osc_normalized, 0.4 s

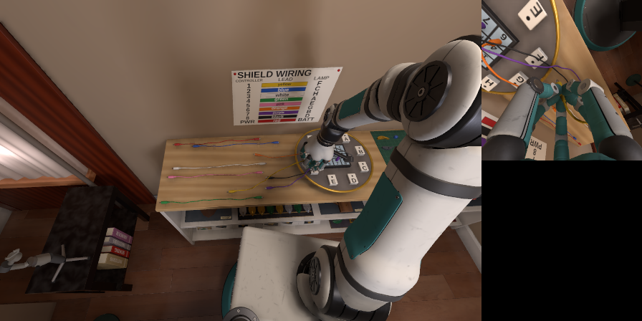R 471 6 170, -1 7 -100, -23 97 7, 6, tips 0 -11 143, 10 -4 143, 7 8 143, -7 8 143, -10 -4 143. Base. Camera 8 199 864, 53 9 -85, 16 -99 0

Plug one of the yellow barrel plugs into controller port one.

[0.512, -0.307, 0.082, 0.378, 0.093, 0.001, 0.99, 0.000, 0.017, -0.004, -0.026, 0.007, -0.020, -0.019, -0.020, -0.020, 0.013, -0.020, -0.014, 0.028, 0.011, -0.026, 0.000, 0.000, 0.000]
